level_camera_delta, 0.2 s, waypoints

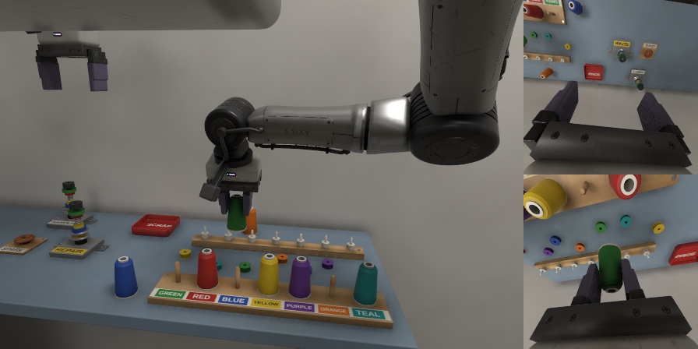R -45 233 599, 3 96 26, -99 0 13, 33. L -365 10 654, 0 100 0, -98 0 20, 94. Base. Camera 378, 1 27 96, 100 -2 0

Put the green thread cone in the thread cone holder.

R456499469500500500494 L500500500 B500500500
